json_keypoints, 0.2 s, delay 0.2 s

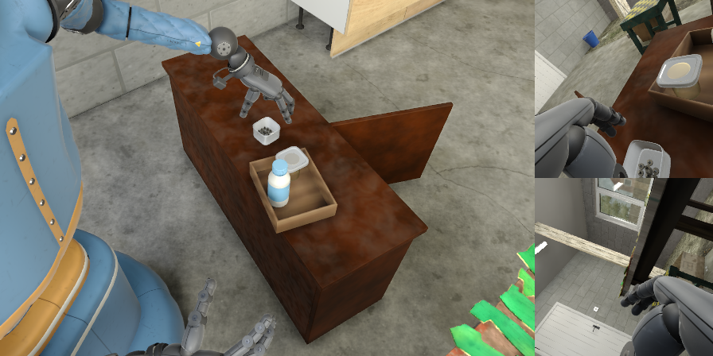R 449 59 607, 25 90 36, 96 -27 0, 90, tips 16 -7 124, 28 100 125, 6 100 125, -17 100 121. L 326 612 474, -1 0 -100, -97 -22 1, 96, tips 17 11 122, 29 -106 123, 6 -101 125, -13 -40 66. Camera 563 -185 1257, -17 60 -78, 96 29 1
{"right": {"points": [419.2, -49.4, 564.8, 395.8, 73.4, 607.4, 502.2, 44.0, 607.5], "thumb": [16.4, -6.8, 123.5], "index": [28.5, 100.0, 124.7], "middle": [5.6, 100.1, 124.7], "ring": [-17.4, 100.2, 121.3]}, "left": {"points": [326.7, 611.3, 594.2, 269.3, 598.5, 474.6, 382.4, 624.5, 473.8], "thumb": [16.7, 11.0, 122.4], "index": [29.1, -106.2, 123.4], "middle": [5.6, -101.3, 125.2], "ring": [-13.1, -40.4, 66.5]}}

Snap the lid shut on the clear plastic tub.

{"right": {"points": [419.3, -49.5, 564.8, 396.2, 73.3, 607.4, 502.2, 44.0, 607.5], "thumb": [16.6, -6.0, 123.6], "index": [28.5, 99.3, 124.7], "middle": [5.6, 99.6, 124.7], "ring": [-17.6, 100.4, 121.3]}, "left": {"points": [329.2, 607.8, 605.4, 271.4, 596.1, 485.9, 385.0, 619.6, 485.0], "thumb": [16.8, 7.8, 123.5], "index": [28.6, -101.1, 124.8], "middle": [5.6, -100.2, 124.7], "ring": [-13.2, -40.4, 66.6]}}
